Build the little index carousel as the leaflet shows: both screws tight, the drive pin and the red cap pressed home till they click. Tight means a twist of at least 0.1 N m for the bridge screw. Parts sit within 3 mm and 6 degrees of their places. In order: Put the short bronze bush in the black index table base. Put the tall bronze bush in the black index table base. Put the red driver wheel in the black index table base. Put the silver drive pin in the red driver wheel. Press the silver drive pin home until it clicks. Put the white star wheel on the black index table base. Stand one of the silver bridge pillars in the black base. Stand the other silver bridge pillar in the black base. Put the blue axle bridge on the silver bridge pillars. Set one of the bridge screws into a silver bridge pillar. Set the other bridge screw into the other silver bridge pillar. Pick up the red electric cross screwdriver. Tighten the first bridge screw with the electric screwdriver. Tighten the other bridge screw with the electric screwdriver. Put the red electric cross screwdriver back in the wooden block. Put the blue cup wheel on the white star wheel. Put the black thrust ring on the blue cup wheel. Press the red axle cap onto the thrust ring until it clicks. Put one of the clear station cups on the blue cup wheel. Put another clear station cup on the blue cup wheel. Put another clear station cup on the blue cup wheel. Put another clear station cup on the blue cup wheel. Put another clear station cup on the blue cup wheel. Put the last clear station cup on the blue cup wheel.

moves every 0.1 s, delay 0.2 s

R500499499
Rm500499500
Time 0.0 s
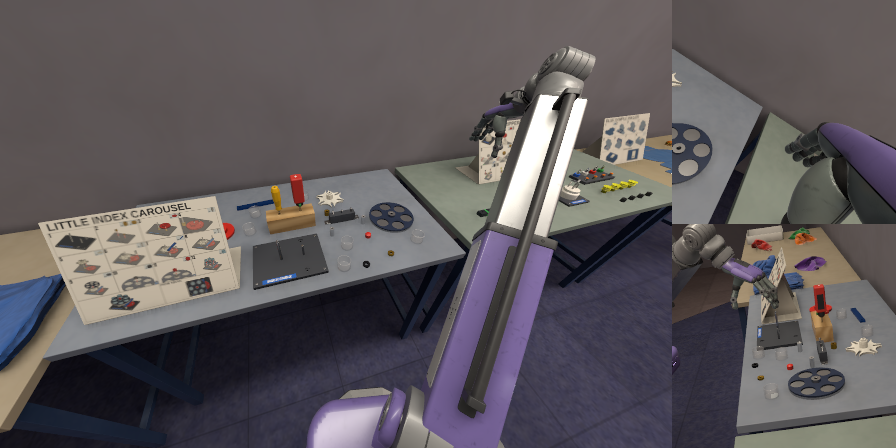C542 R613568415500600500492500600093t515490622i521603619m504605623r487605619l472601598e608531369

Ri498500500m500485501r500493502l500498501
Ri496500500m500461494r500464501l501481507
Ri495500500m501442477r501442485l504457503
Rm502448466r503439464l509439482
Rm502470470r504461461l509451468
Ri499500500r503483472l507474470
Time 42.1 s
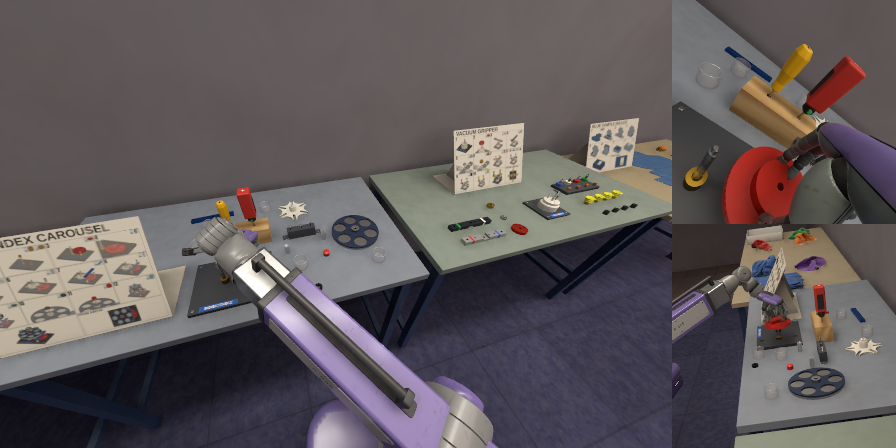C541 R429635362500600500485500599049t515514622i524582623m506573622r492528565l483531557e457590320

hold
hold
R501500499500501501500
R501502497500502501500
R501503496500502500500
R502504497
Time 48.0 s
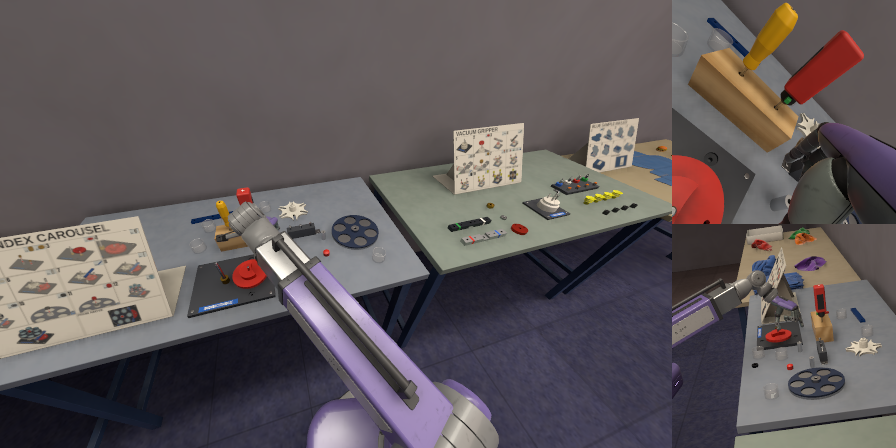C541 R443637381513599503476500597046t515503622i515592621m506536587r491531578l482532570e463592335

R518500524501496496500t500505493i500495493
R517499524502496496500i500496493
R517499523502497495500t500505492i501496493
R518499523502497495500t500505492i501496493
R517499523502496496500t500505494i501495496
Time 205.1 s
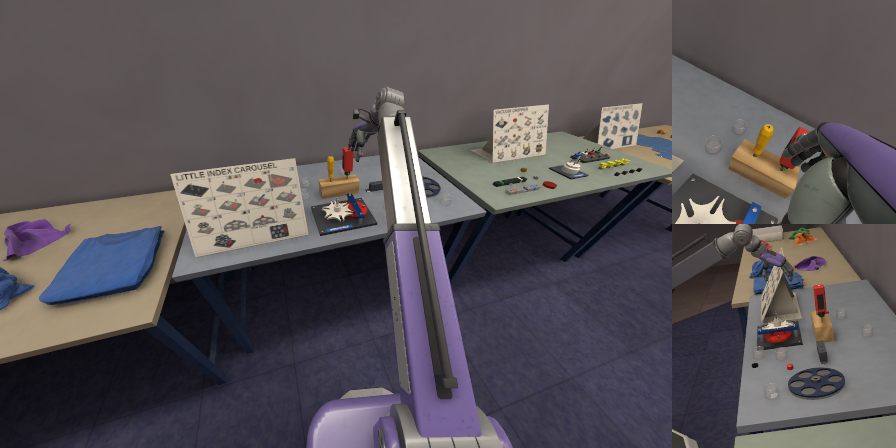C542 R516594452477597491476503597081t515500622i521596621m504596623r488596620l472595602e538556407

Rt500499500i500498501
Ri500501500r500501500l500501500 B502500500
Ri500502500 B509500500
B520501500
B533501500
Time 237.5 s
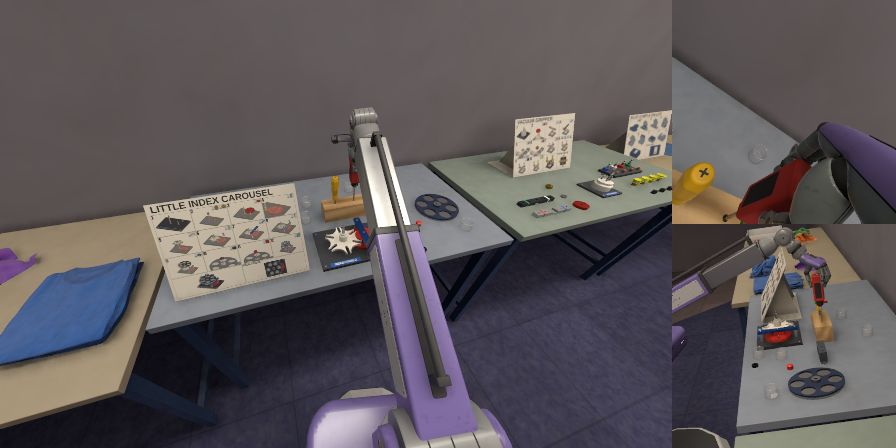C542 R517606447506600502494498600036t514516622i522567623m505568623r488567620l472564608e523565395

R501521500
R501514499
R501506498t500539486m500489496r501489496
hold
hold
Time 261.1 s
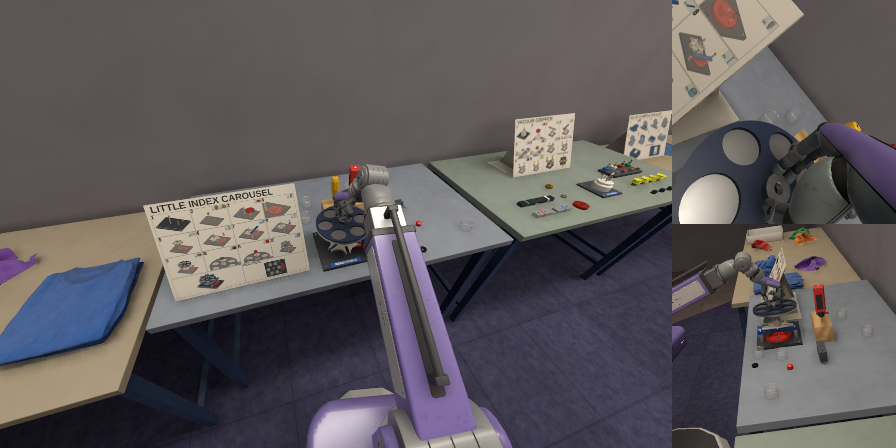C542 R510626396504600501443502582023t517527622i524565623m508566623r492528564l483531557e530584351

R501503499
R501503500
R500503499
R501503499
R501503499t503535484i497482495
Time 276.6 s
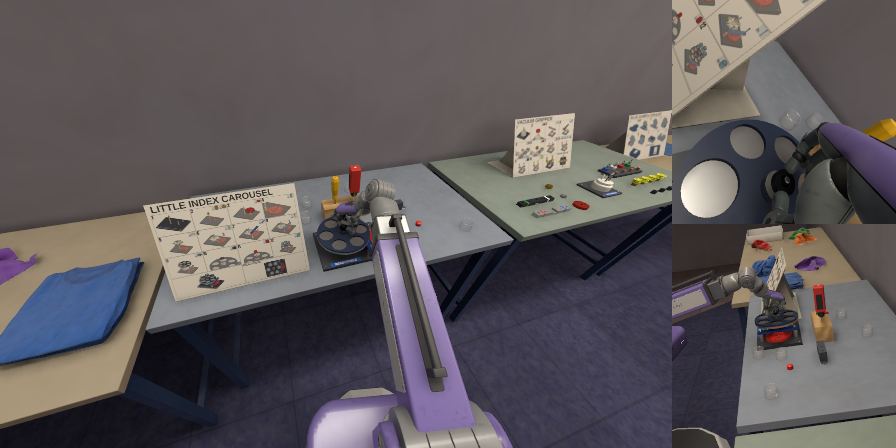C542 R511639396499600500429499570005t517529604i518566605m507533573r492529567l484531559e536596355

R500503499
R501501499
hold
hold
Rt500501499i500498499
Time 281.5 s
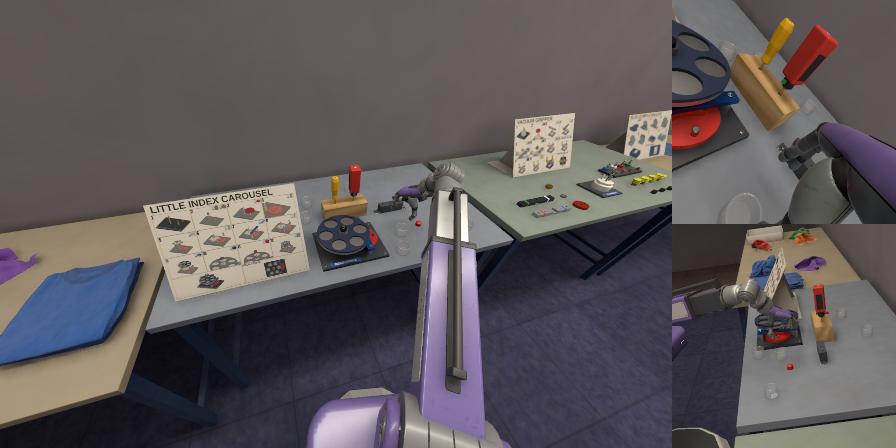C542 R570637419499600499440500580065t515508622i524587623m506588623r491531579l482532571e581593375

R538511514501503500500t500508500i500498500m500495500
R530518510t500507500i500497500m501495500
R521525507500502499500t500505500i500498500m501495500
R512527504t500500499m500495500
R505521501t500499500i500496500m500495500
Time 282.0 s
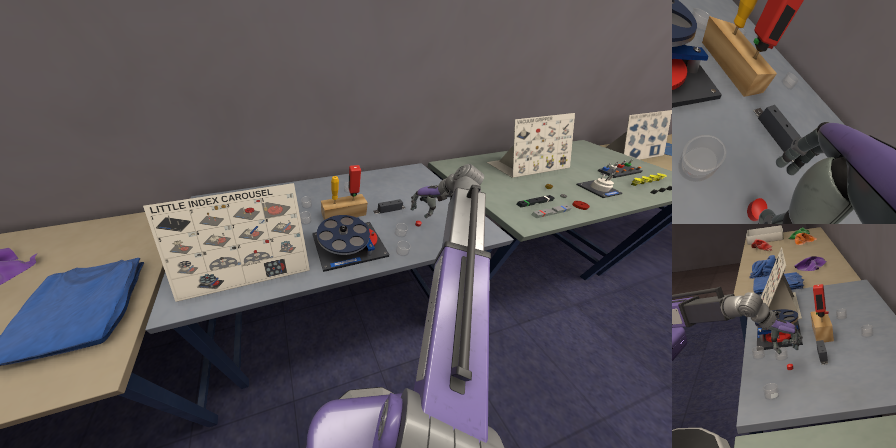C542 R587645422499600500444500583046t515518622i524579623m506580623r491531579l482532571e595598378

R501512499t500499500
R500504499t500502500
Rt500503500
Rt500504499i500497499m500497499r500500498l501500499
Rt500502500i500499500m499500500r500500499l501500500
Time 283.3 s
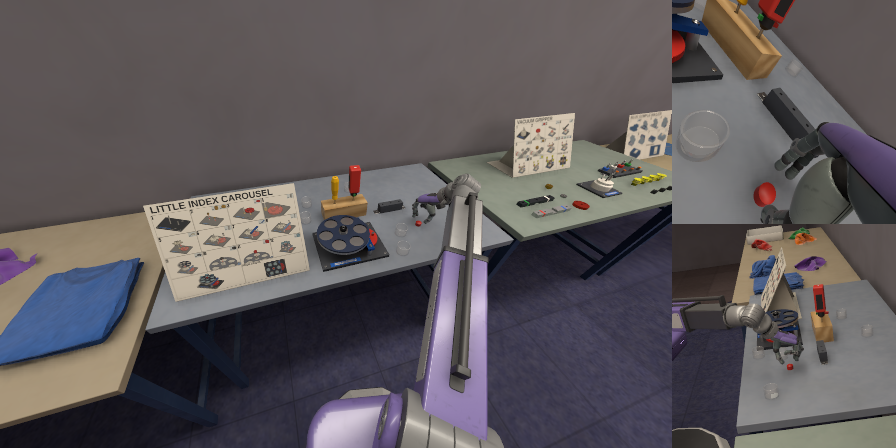C542 R589653422500600499445501583038t515521622i524574623m506574623r491532578l481532570e597605379

R500511500t500502500i500498500m500499500
R500514500t500505500i500494500m500496500
R500512499i500494500
R500507499t500504500i500494500m500496500
R500503499t500504500i500494500m500496500
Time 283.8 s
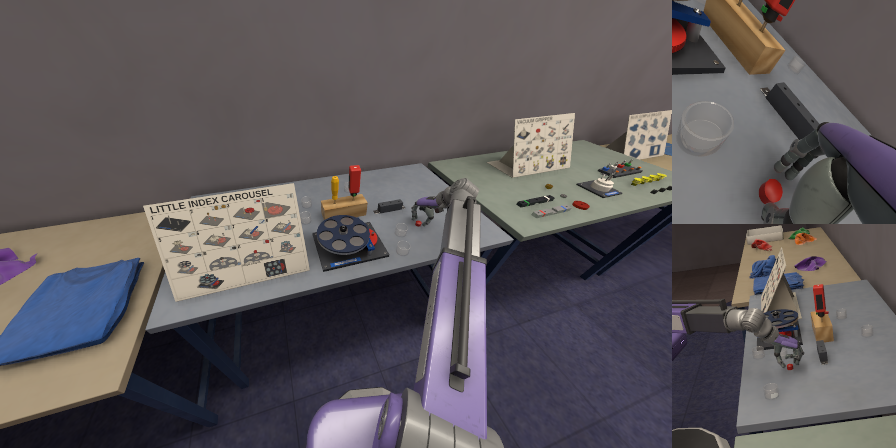C542 R589657423500600500444500583034t515523622i524572623m506573623r491532578l481532570e597609379

Rt500504500i500494500m500496500
R500500499t500504500i500494499m500496500
Rt500504500i500494499m500496500
R500500500t500499500i499500500m500496500
Ri499501500m500496500
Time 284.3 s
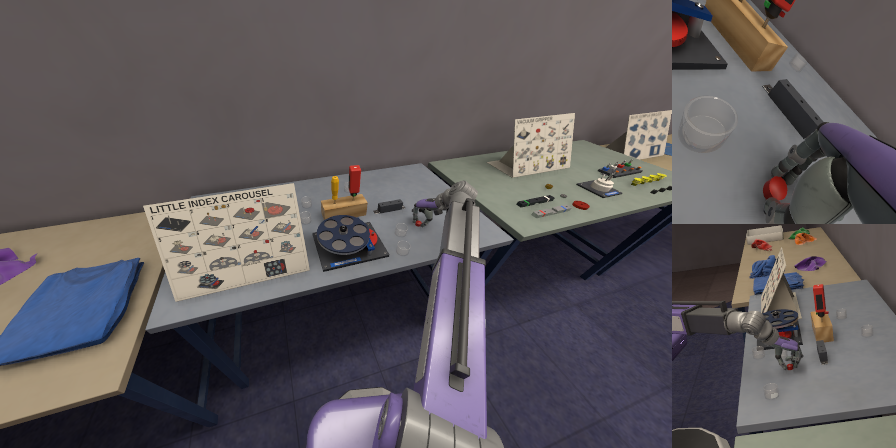C542 R589659423500600500445500583020t515529622i524563623m506565623r491532578l481532570e597611379

Rm500496500
Rm500496500
Rt501506498i500497499m500499499
Rt501514496i499493499m500496498r500499496l501500497
R500499499t501516495i499492498m500495497l502499496
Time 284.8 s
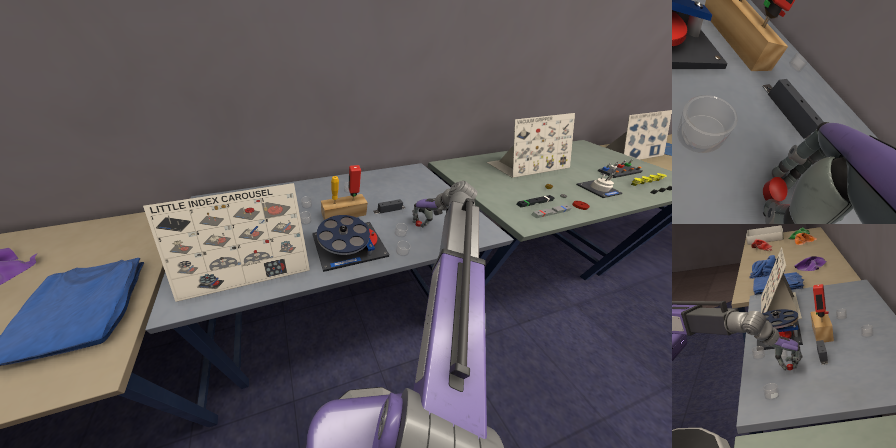C542 R589659423500600500445500583020t515527622i523563623m506561623r491532578l481532570e597611379

Rt501517495i499491498m499493497r500499496
Rt502519493i499489497m499491496r500499496l502500496
Rt502520493m499491496r500499496l502500496
Ri498488497m500490496r500499496
R500498499t503520493r500499496l501499496
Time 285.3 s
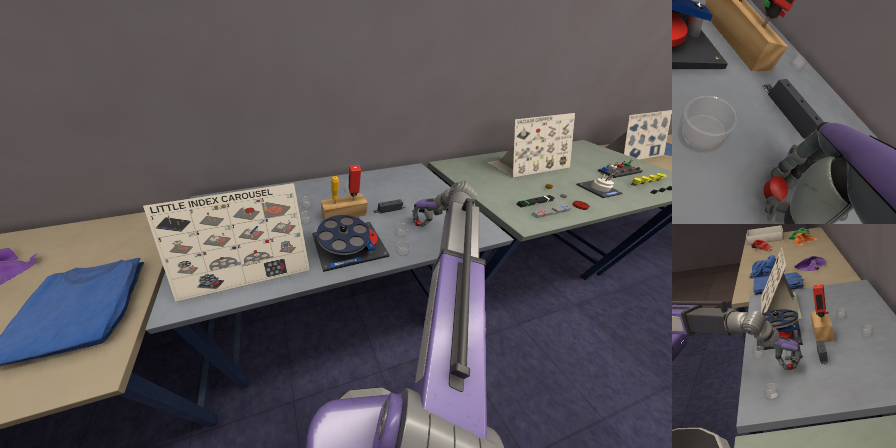C542 R589659423500600500445500583016t515530621i524562623m506561622r491530574l483531565e597611379

R500493499r500499496l500499496
R499486499t503521492r500499496
R493476496t503522491r500499496l500500497
R484468493501499501500t503523491i497488497r500500496
R470470487t504523491m500490496r500500496
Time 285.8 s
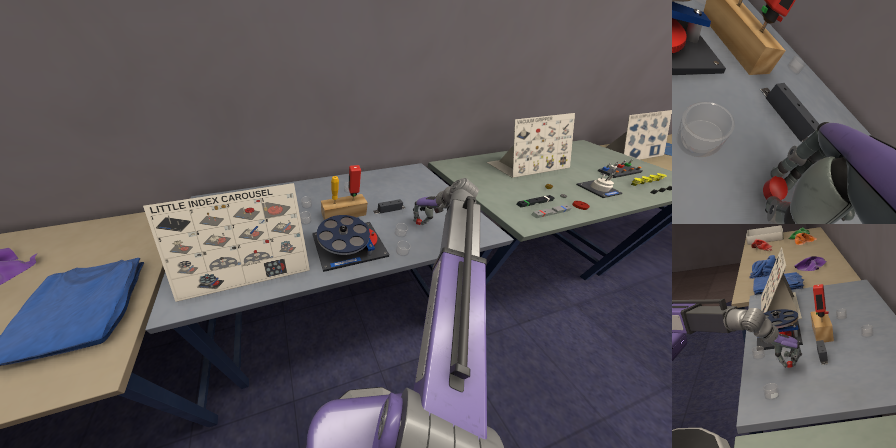C542 R588655423500600500445500583015t514530622i524561623m506560622r492529569l483530559e597609379

R459477484500498500500t504525490i497486496m499489495
R453482481t504528488i498485495m499488494r500500497
R452483481500498500500t504529487i498484495
R452484480500498501500
R453484480500498501500
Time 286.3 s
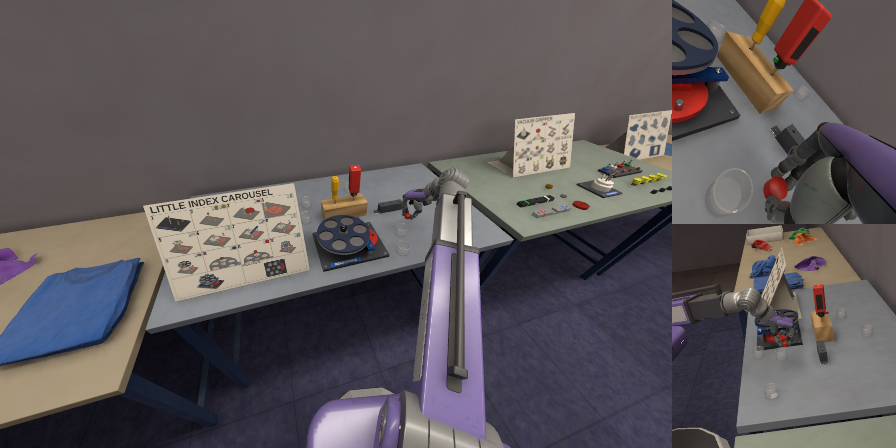C542 R570643416500600501443500582014t515531622i524562623m505559622r492528565l483530557e583598372

R453484481500498501500
R453483481500498501500
R452484481499498501500
R453484481499498500500
R453484481500498500500
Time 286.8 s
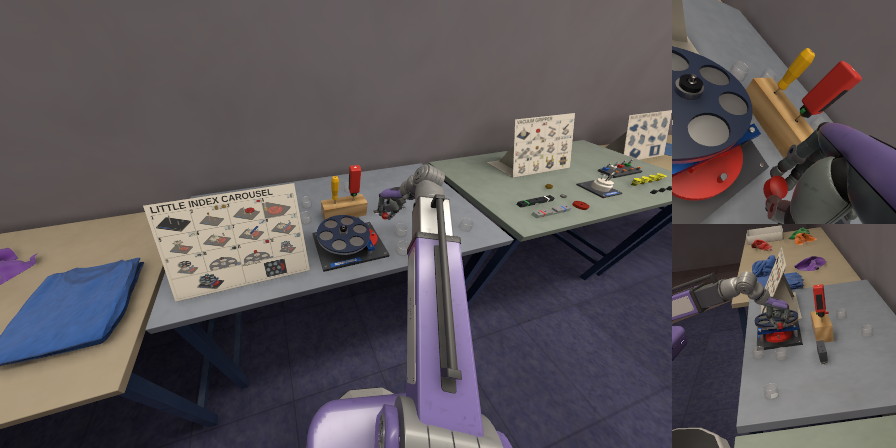C542 R547634410500600501440499580014t515531621i525562623m505559622r492528565l483530557e565591367

R452483480500498501500t504527488i496483495
R453484480500498501500
R454485481500498501500
R458494483500498501500
R466503486
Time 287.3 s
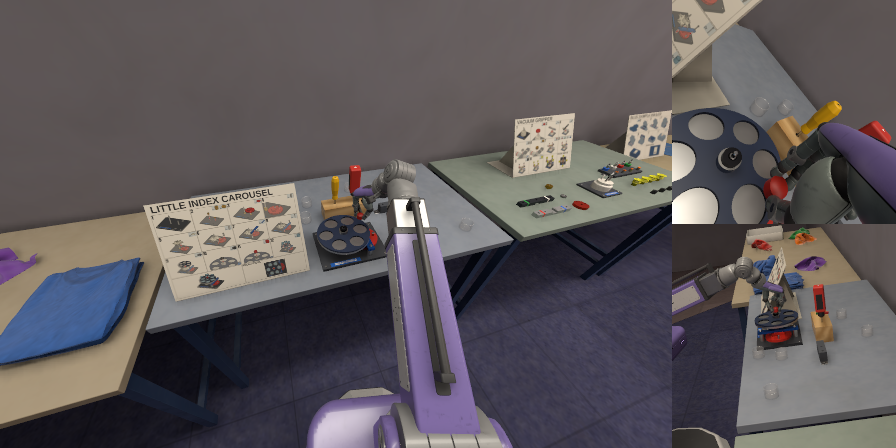C542 R522626401500600501437500578014t515531622i525561623m505559622r492528565l483530557e545585358

R480511491
R492512496
R499507499
R501502500
hold
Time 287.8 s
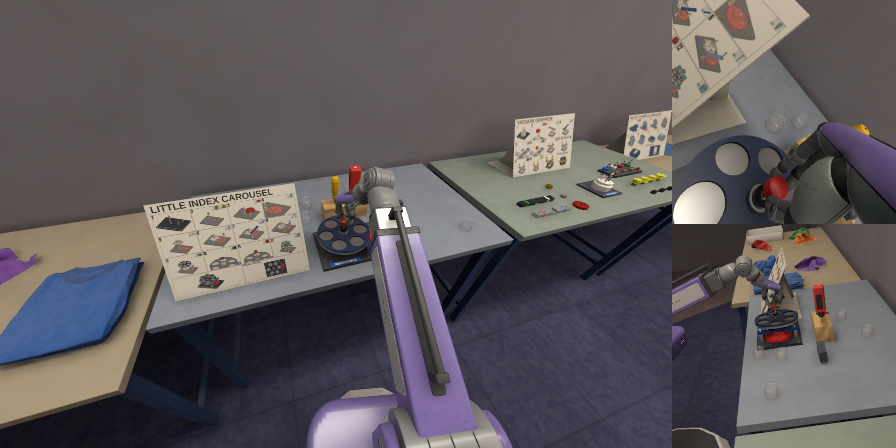C542 R510629396500600501436499577014t515531622i525561623m505559622r492528565l483530557e533587353

Ri496483495
hold
hold
hold
hold
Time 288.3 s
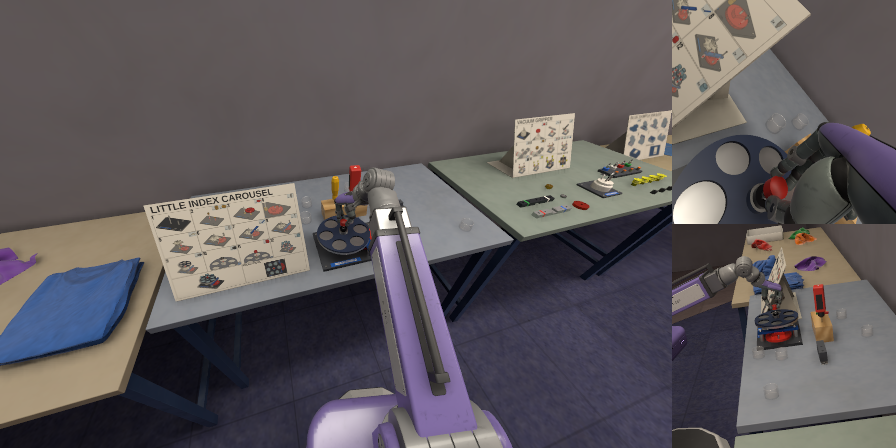C542 R510629396499600501436499577014t515531622i525561623m505559622r492528565l483530557e534587353

R502500500
hold
Ri496482494m501489495
R500499499
hold
R501500499m499490496
R501501500501499499500
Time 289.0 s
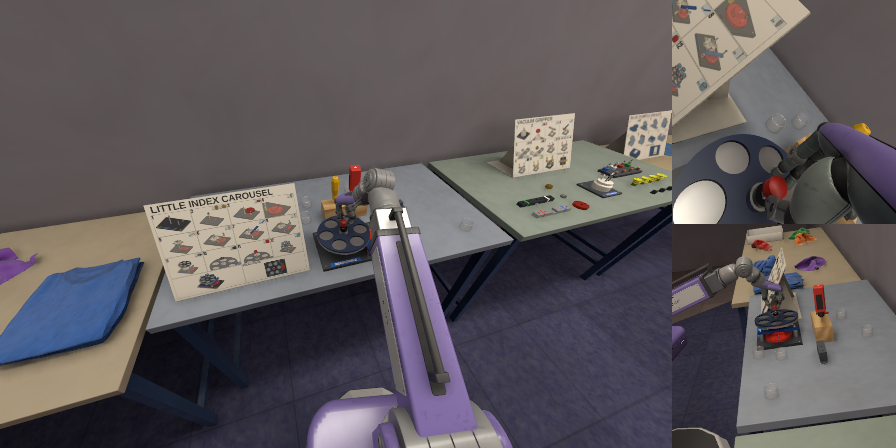C542 R510629396499600501436499577014t516531622i524562623m507559622r492528565l483530557e534588353

R500503500501499498500
R500505499501500498500
R500506499
R500505500501500499500
hold
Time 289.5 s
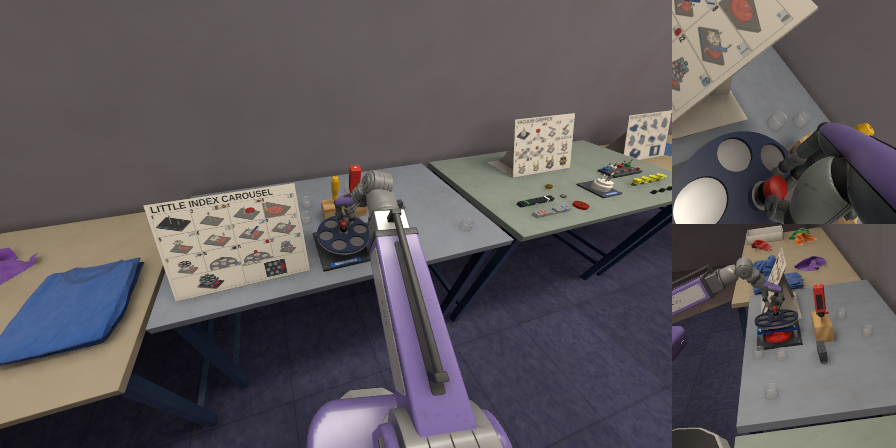C542 R510631396502600502436500577014t516531622i524562623m506559622r492528565l483530557e533589353

R501501499
hold
hold
hold
R501501499
R501502499
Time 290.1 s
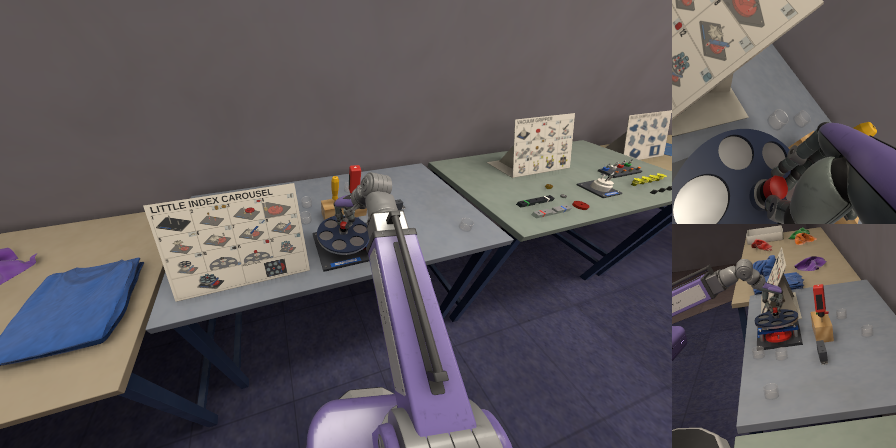C542 R510632396503600502436500577014t515531622i524562623m506559622r492528565l483530557e532590352

R501504499
R500505499
R500504499
R501505500
hold
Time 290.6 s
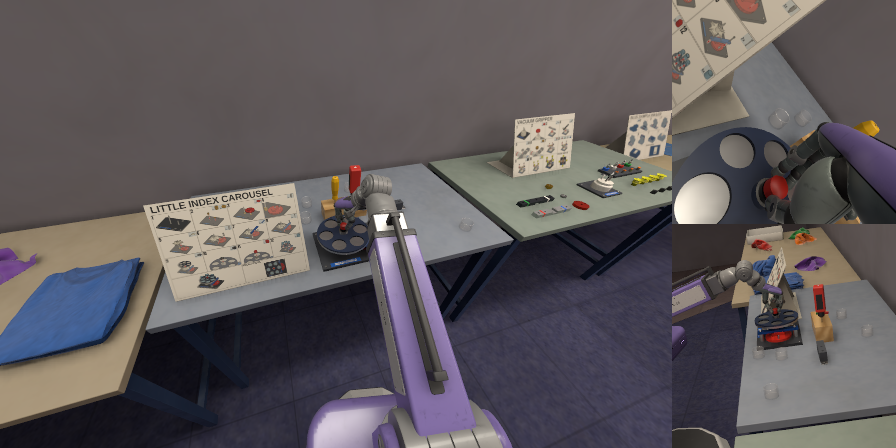C542 R510633396502600502436500577014t515531622i524562623m506559622r492528565l483530557e532591352

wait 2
R500502499
R500501499
R501500499
R501499499t502521492i497485496m500492496
R501499499t501507498i499495499m500497499r500500499
R500498499t500499500i500499500m500501500r500500501l501500500
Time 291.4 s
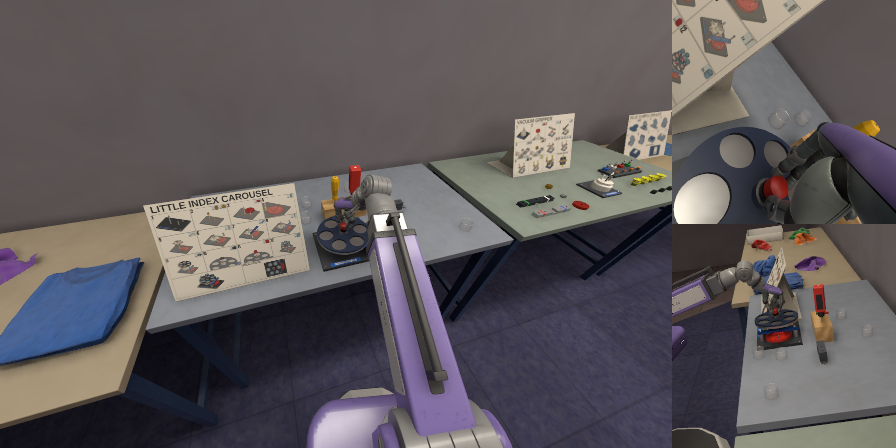C542 R510634396502600502436500577014t515531621i524562623m506559622r492528565l483530557e532591352

Ri500501500r499500500l500500499
Rt500500499m500501500r500500499l499500500
R501499499t500500499i500501500m500501500r500500499l500500501
Rt500498500i500503500m500502500l500500501
Rt500494500i500507500m500507500r500500503l500500502
R501498500t500493500i499510499m501512499r500500505l500501509
R501494500t500495500i499506499m501509500r500502509l500501507
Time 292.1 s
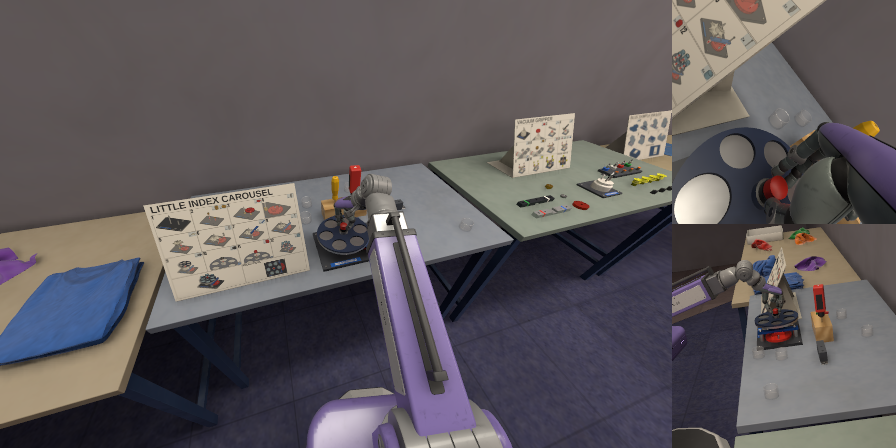C542 R510633396503600502436500577020t515528621i524565623m505563623r492528565l482530557e532591352

R501489499l500501509
R501486499r500501503l500501506
R501487499r499501504l500501506
R501492500t500501500m500499500l500501502
Rl500501502
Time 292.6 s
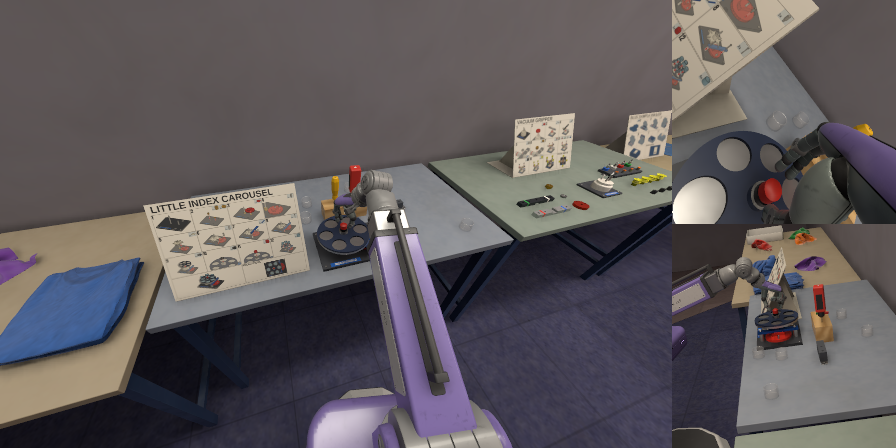C542 R510630396503600502436500576036t515522621i523573622m506573623r492530574l482531567e533588352

Rr500501501l500501502
R501499499
hold
R500498499t500498500i500501500m500502500
R500495500
R497490503t500497500i500503500m500503500
R491484509500498500500
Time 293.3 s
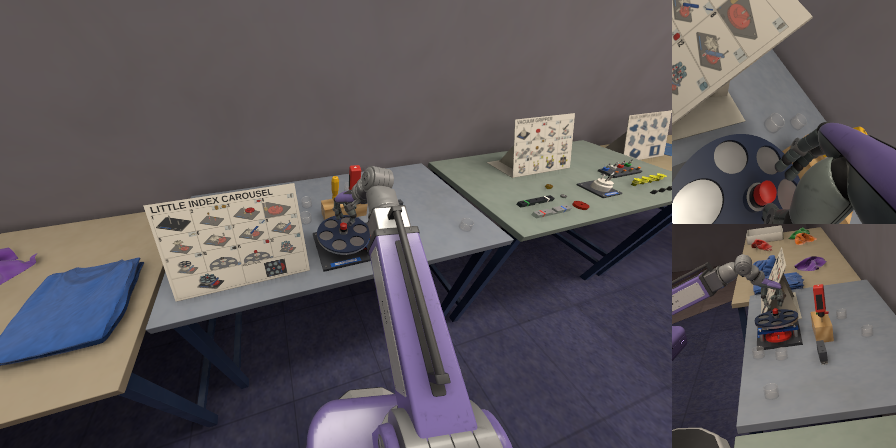C542 R510628396503600502436500577035t515523621i523573622m506573623r491532578l481533570e533586353

R481489518499495501500t500496500i500504500m500503500
R471502527499493501500m500503500
R465513533500492501500t500496500i500503500m500503500
R463516535500492501500i500503500m500503500
R462518536500492501500t500497500m500503500
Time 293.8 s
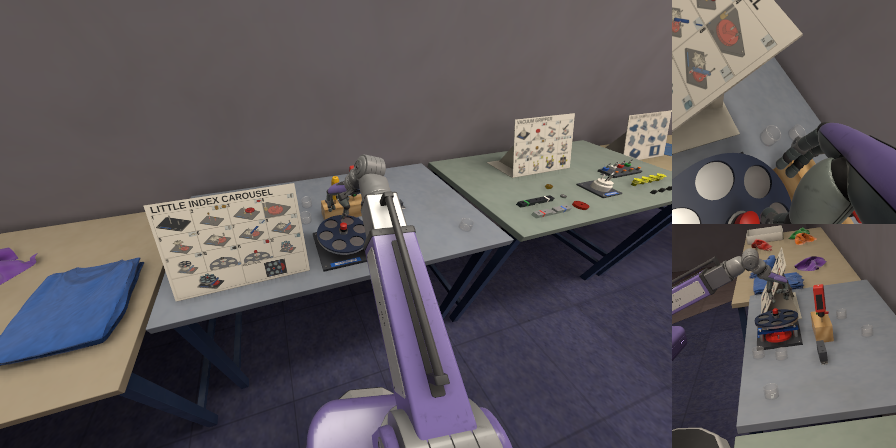C542 R503624403502600501431501573044t515518621i523577622m506577623r491532578l481533570e527582362

R462518536500491501500t500497500i500503500m500503500
R462517535500491502500t501496500i500504500m500504500
R463517535501492502500
R466520532501492501500t500497500i500503500m500503500
R472525526500493501500t500497500i500503500m500503500
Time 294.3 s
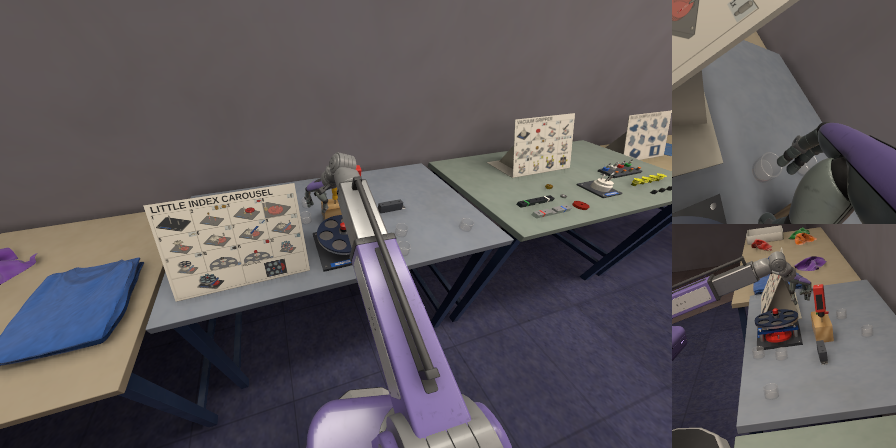C542 R485632420501600500422501562052t514514621i523581622m507581623r491532578l481533570e513589384

R481526517500496501500
R491521508
R498513502
R501505499501500501500
hold
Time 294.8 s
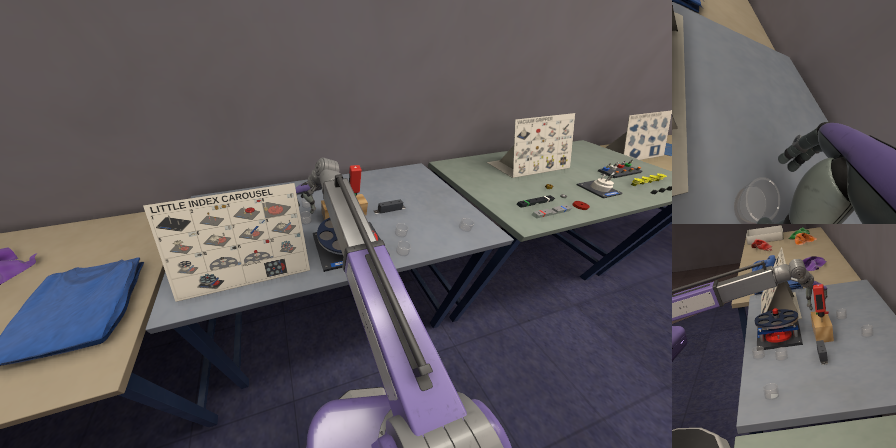C542 R467646432500600500415500553061t515510621i523585623m507586623r491532578l481533570e500600396

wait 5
R501498499
hold
hold
hold
R502502499
R502506499500499500500i500499500m500499500
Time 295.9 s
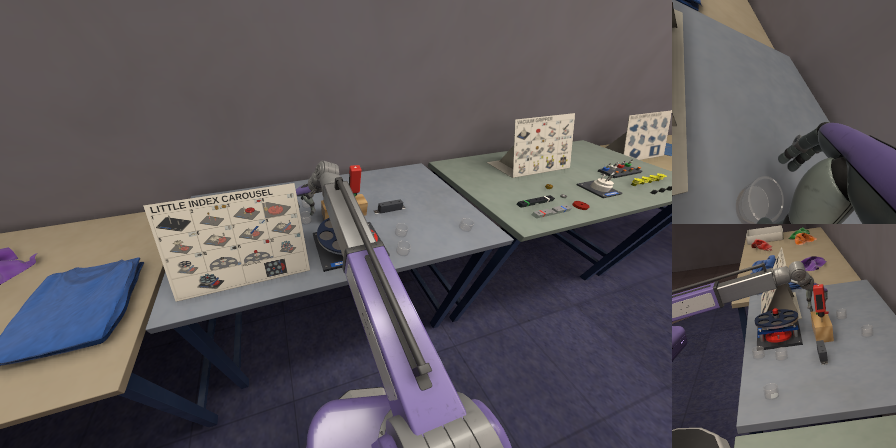C542 R467648432499600500415499553061t515510621i523586623m507586623r491532578l481533570e500602396

R502511500t500501500
R502514500500500499500t500500501
R502513499i500498500m500499500l501500500
R501509499500500500500t500501500i500499500
R501504499
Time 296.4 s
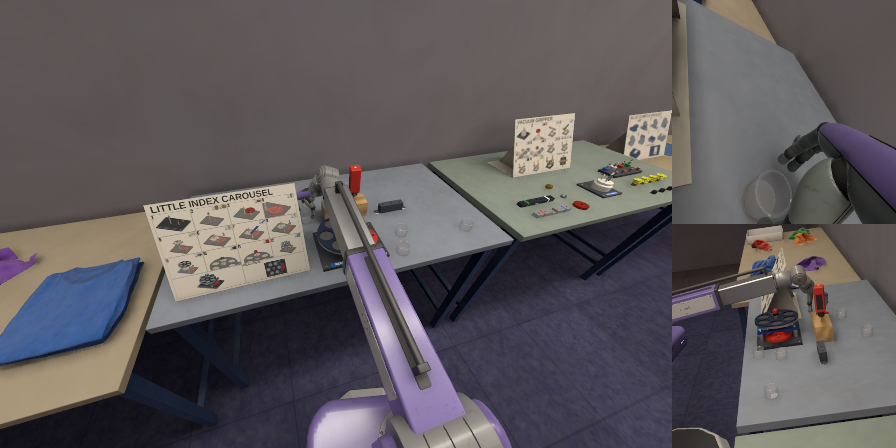C542 R468653432500600500415500553060t515510622i523585622m507585623r491532578l481533570e500605396

hold
hold
Rt500502500i500494500m500497500
Rt500504500i500492500m500495500
Rm500495500
Rt500503500i500495500m500495500
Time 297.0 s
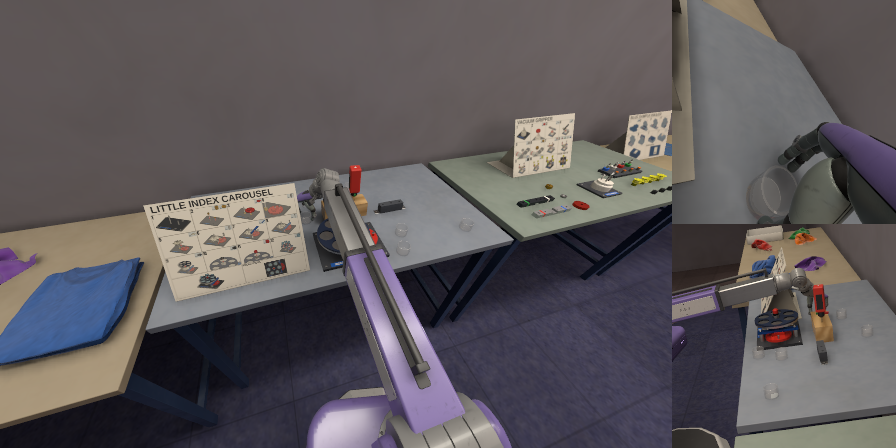C542 R468655432500600500415500552057t515511622i523583623m507584623r491532578l482532570e500608396

Rt500502500i500496500m500495500
Rt500503500i500496500m500495500
Rt500503500i500502500m500495500
Rt500498500m500495500
Rm500495500
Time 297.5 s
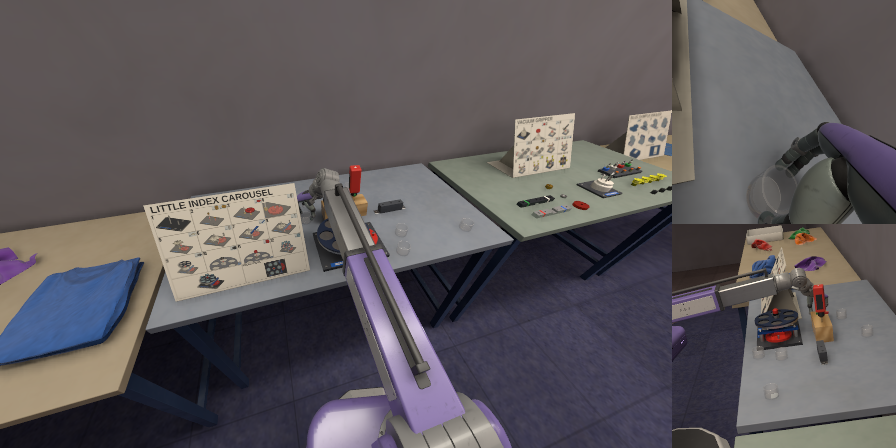C542 R468655432500600500415500552045t515515622i523574623m506576623r491532578l482532570e500608396

Rt500505499i500498500m500499499r500499499
Rt500510499i500496500r500499496l501499497
Ri500497500l501499496
Rt500506499m500497499r500499496
Ri500497500m500495499r500499496l501499496
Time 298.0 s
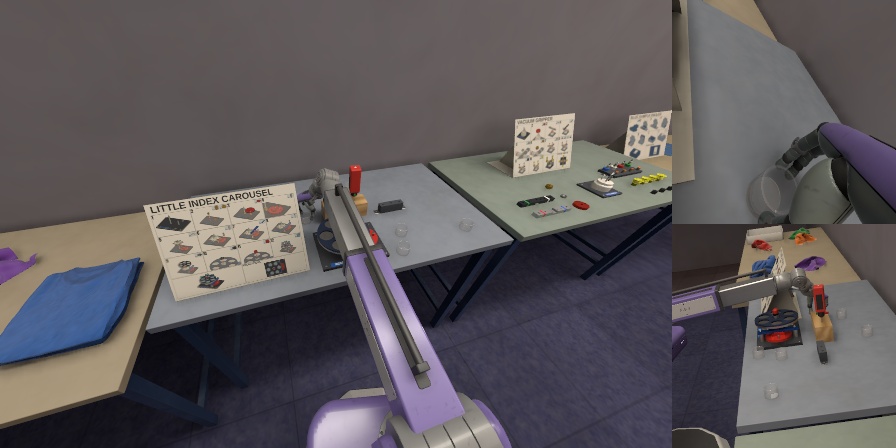C542 R468655432500600500415500552043t515516622i523575623m507574623r491531577l482532569e500608396

Rr500499496l501500496
Rr500499496
Rr500499496l501500498
R501498499
R501492499
R501484499m500497500r500500497
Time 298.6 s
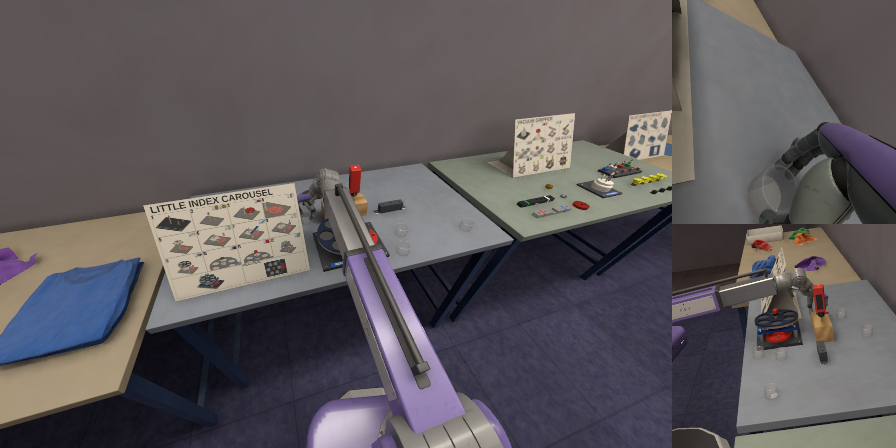C542 R468655432500600500415500552042t515517622i524575623m507574622r492529571l483531562e500608396

R501470499
R503457498
R507449496500501500500t501506500i499497500m499496499
R513447492
R523451486500502500500
